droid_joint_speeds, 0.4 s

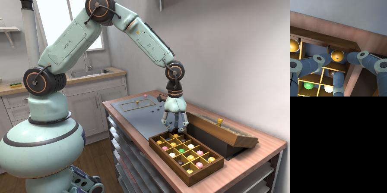R joints 34 37 96 7 41 -22, 420 -300 61, -1 0 -100, 96 -28 -1, 30, tips 0 -22 147, 21 12 147, -20 11 147. Torso joints 279. Base. Camera 28 -789 425, 44 84 -32, 87 -48 -8

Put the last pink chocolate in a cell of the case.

[-0.31, -0.14, 0.15, -0.05, -0.01, 0.62, 0.79, 0.000, -0.003, 0.000, -0.003, 0.000, 0.001, 0.000, 0.000, 0.000, 0.000, 0.000, 0.000, 0.000]
